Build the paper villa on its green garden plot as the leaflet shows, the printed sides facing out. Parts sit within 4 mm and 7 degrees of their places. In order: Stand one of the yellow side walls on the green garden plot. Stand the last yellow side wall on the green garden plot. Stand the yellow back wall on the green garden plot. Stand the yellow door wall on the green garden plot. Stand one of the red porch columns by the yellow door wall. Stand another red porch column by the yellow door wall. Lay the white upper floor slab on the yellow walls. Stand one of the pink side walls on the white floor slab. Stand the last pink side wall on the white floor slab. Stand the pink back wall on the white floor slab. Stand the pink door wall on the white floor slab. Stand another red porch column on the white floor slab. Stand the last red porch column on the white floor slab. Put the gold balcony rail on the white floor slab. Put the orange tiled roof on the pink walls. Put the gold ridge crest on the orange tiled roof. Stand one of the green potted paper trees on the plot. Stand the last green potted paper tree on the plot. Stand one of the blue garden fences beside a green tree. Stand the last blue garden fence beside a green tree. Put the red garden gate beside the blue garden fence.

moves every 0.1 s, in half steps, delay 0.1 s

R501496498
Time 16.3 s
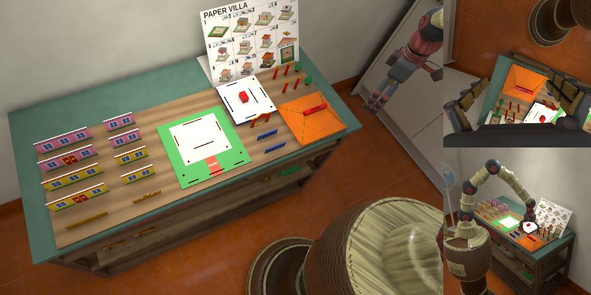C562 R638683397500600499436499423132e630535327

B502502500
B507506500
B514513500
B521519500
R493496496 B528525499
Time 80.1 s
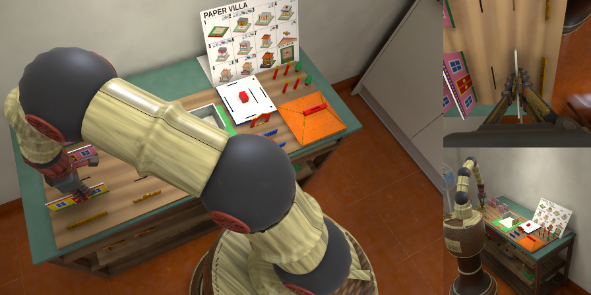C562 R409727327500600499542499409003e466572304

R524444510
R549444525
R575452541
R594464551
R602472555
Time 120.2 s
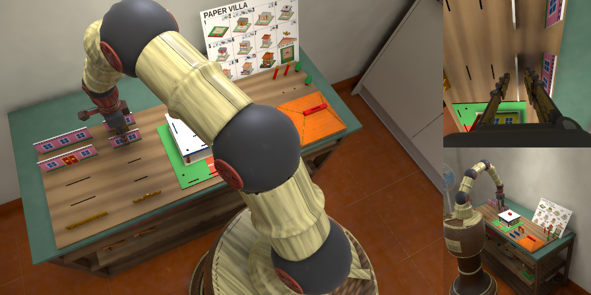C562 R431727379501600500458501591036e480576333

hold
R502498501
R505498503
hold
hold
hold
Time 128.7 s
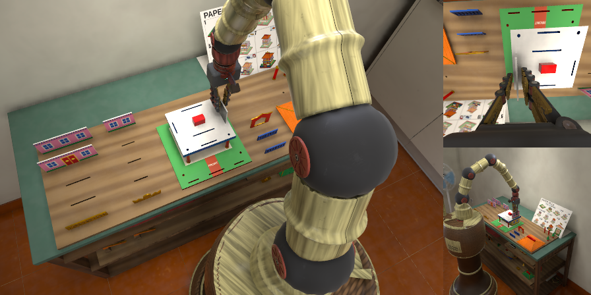C562 R513704402500600500409499458022e530551340

R499482498500500500506
R499468498
R499446498
R494434495500498500500
R474438497502496499500
R450460492500490500500
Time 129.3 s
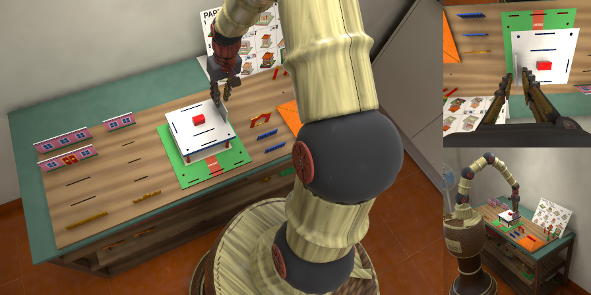C562 R513696402499600500409499458026e531546335

R417490489498474501500
R394510487498458501500
R381522487500444500500
R383524486500436500500
R385524486501432502500
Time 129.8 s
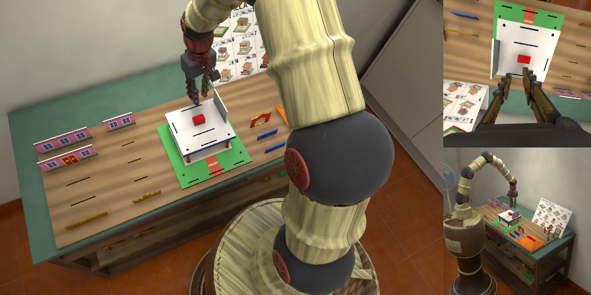C562 R492694400500600499424500435028e521548334

R387526485501430502500
R385526486501430502500
R385526486501430502500
R383526486501432502500
R383526486501432504500
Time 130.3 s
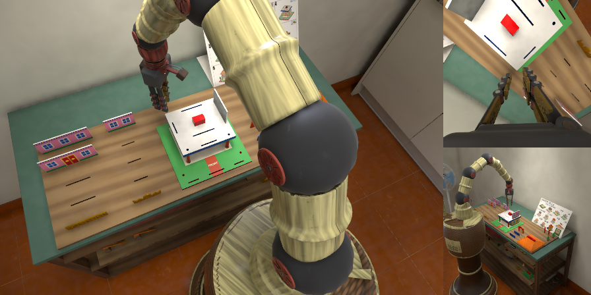C562 R463701397501600499474499404028e504557336

R383526486501432504500
R386528488501432502500
R391536492501442502500
R399544498501456502500
R427550507501474502500
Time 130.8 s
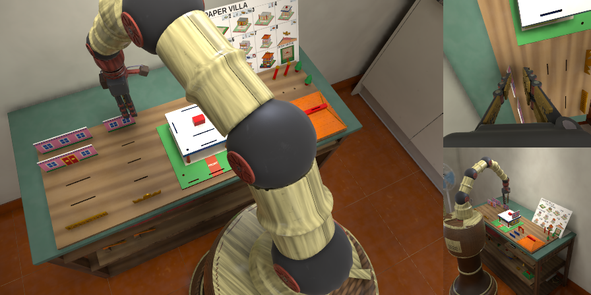C562 R434709395501600499530499405028e487570336

R452550514501486504500
R483552511
R497552505
R504542499
R504528499
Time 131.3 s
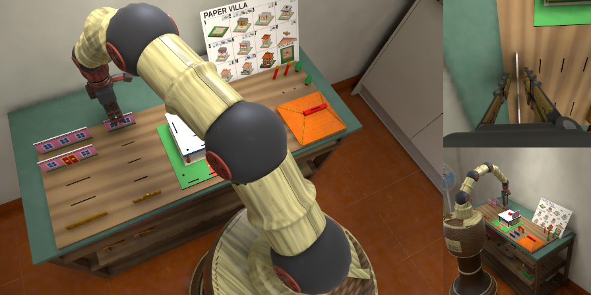C562 R422722396500600499543499410028e479584340

R502512499
hold
R502498499
hold
hold
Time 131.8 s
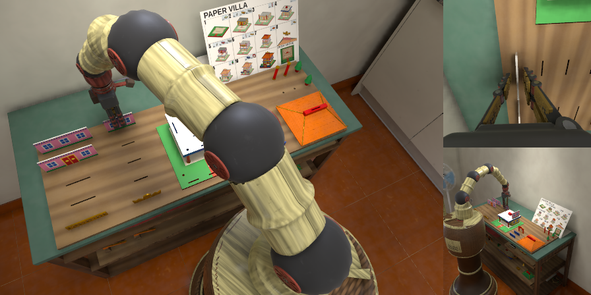C562 R423727396500600499542499409028e479587341

hold
hold
R504496501
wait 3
R503498497500500500472
R505498496
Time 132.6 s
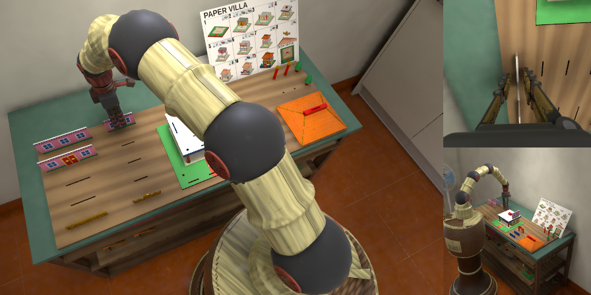C562 R423727397499600499542499409028e479587341

hold
hold
hold
hold
hold
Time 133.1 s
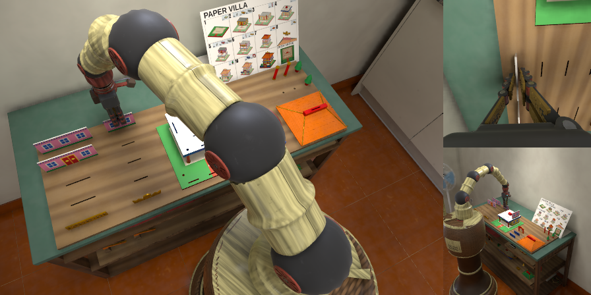C562 R423728396500600499542499409009e479587341

hold
R502486499
R503474497
R510458491500502500500
R520448484500510500500
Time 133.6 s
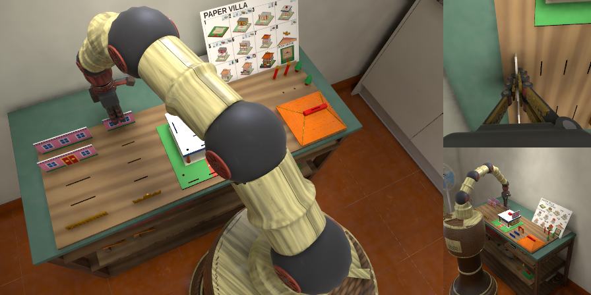C562 R423725396499600499542499409003e479585340

R539440478500526500500
R556438477500544500500
R567444480500558500500
R568454484498566499500
R567462487498568499500
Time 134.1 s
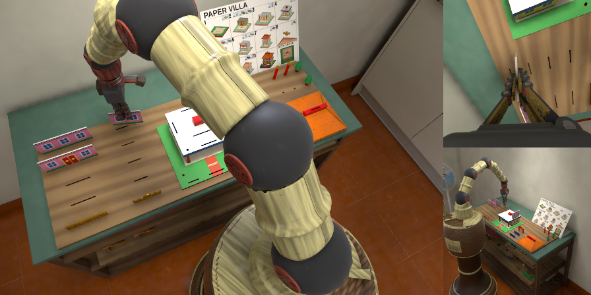C562 R435711391499600501510501401003e487570335

R567464487498568499500
R569464488498566499500
R569462488498566499500
R571464485499566498500
R569464486499568498500
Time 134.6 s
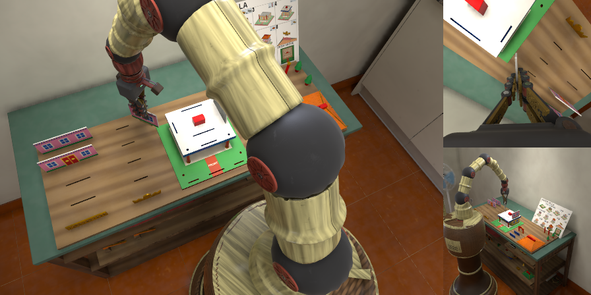C562 R452703388499600500454499411003e497558332

R569464486500568500500
R569464486500566500500
R571472485499556498500
R571480485498546499500
R555502488498530499500
